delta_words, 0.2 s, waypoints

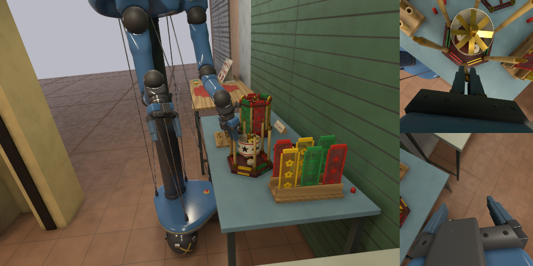R -155 349 746, 17 85 -49, -75 -22 -63, 94. L 124 490 966, 25 95 17, 56 0 -83, 13. Base. Camera 1447, -4 42 91, 100 9 0

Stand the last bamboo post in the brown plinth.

R right 0 L left 1 down 1 tipaway 0 open 15 B500500500
